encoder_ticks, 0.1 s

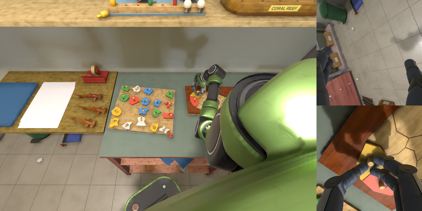R joints 50 24 77 36 -83 115, 490 -606 41, 0 0 -100, -96 -27 0, 4, tips 0 -10 146, 12 15 148, -12 7 146. L joints 85 -12 113 0 -108 -64, 188 525 2, 59 14 -80, -72 -36 -60, 126, tips 0 75 145, 12 -74 147, -12 -74 147. Torso joints 625. Base. Head -32 56. Camera 92 -38 819, 47 -30 -83, -53 -85 0
2616,2317,2923,2462,1103,3361,4,0,-10,146,12,15,148,-12,7,146,3015,1909,3338,2049,815,1324,126,0,75,145,12,-74,147,-12,-74,147,625,0,0,2048,1685,2685

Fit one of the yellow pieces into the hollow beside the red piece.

2616,2318,2923,2463,1101,3359,13,0,-17,146,12,21,148,-12,14,146,3015,1909,3338,2049,815,1324,126,0,75,145,12,-74,147,-12,-74,147,625,0,0,2048,1685,2685
